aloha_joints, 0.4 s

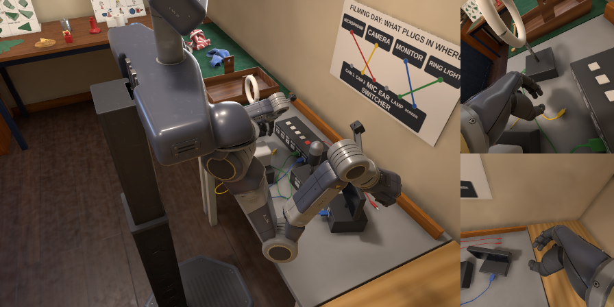R joints 43 31 -10 123 25 -111 30, 443 -330 362, 24 35 -90, 82 -57 0, 29, tips 15 25 124, 23 69 126, 6 69 125, -10 40 66, -21 39 60. L joints 4 21 -13 82 -29 -106 107, 477 275 116, 16 -6 -99, 23 -97 10, 19, tips 15 -30 124, 24 -64 125, 7 -64 125, -10 -40 66, -21 -39 59. Torso joints 732. Base. Camera -131 -706 1011, 30 68 -67, 91 -41 -1
[0.075, 0.364, -0.228, 1.433, -0.497, -1.845, 1.869, 0.20, 0.015, -0.030, 0.124, 0.024, -0.064, 0.125, 0.007, -0.064, 0.125, -0.010, -0.040, 0.066, -0.021, -0.039, 0.059, 0.744, 0.550, -0.181, 2.149, 0.439, -1.933, 0.524, 0.30, 0.015, 0.025, 0.124, 0.023, 0.069, 0.126, 0.006, 0.069, 0.125, -0.010, 0.040, 0.066, -0.021, 0.039, 0.060, 0.732, 0.000, 0.000, 0.000]

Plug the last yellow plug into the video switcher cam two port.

[0.057, 0.431, -0.138, 1.215, -0.389, -1.793, 2.062, 0.20, 0.015, -0.030, 0.124, 0.023, -0.064, 0.125, 0.007, -0.064, 0.125, -0.010, -0.040, 0.066, -0.021, -0.039, 0.059, 0.744, 0.550, -0.180, 2.149, 0.440, -1.934, 0.524, 0.30, 0.015, 0.025, 0.124, 0.023, 0.068, 0.126, 0.006, 0.069, 0.125, -0.010, 0.040, 0.066, -0.021, 0.039, 0.060, 0.732, 0.000, 0.000, 0.000]
